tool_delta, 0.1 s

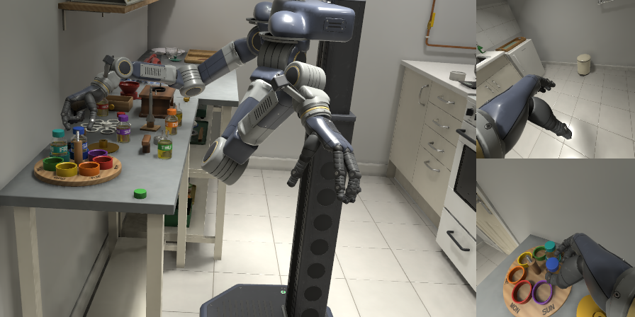R -423 436 1403, 16 72 -67, -98 1 -22, 26, tips 15 18 124, 15 75 125, 7 43 73, -10 41 64, -22 39 56. L 172 361 878, -21 91 -35, -68 12 72, 96, tips 15 12 123, 21 -106 124, 4 -106 125, -13 -107 122, -28 -104 102. Base. Camera 546, 2 34 94, 100 -7 0

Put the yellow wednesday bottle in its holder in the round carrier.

R511497466501499499501t500500500i500501500m500500501r500500502l500500502 L500500500500500500500 B500500500
